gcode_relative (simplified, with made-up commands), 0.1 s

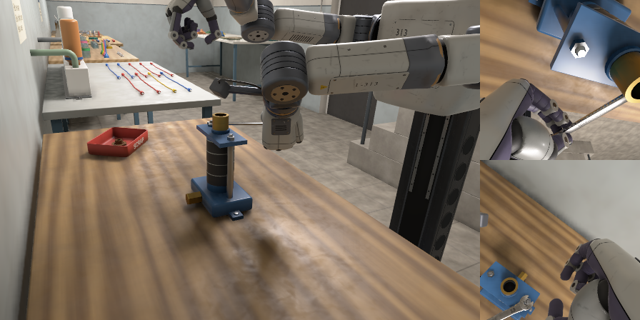R 683 -117 1071, -21 20 -96, 98 4 -21, 14, tips 17 26 107, 17 67 108, 6 43 74, -10 41 66, -22 39 59. L 567 -21 924, -60 -79 -14, -2 -16 99, 0, tips 15 -39 124, 23 -51 125, 7 -52 125, -10 -43 56, -22 -42 50. Base. Camera 1021 541 1136, -51 -77 -38, -84 55 3

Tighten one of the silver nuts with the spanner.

T1 G91 G1 X0.0 Y0.0 Z0.0 A0.0 B0.0 C0.0 S14.4
T2 G91 G1 X-2.0 Y-1.7 Z0.2 A0.0 B0.0 C1.0 S0.0
